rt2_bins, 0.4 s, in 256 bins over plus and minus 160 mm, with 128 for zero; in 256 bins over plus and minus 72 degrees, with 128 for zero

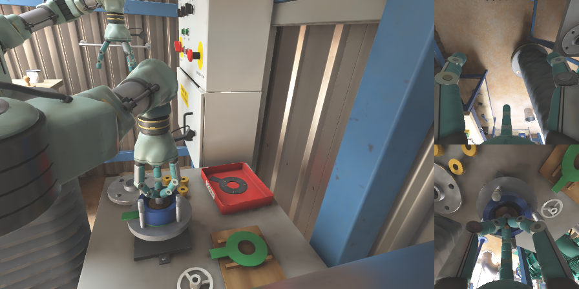R 366 -364 135, 0 0 -100, -29 -96 0, 4, tips 0 -10 145, 9 6 145, -9 5 145. L 439 220 329, 0 0 -100, 21 -98 0, 142, tips 0 82 147, 71 -41 147, -71 -41 147. Base. Camera 235 -782 462, 51 74 -43, 84 -54 5

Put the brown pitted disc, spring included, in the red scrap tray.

0 128 128 132 128 128 128 248 128 128 128 128 128 128 128 128 128 128 128 128 128 128 128 0 128 128 128 128 128 128 128 128 128 128 128 128
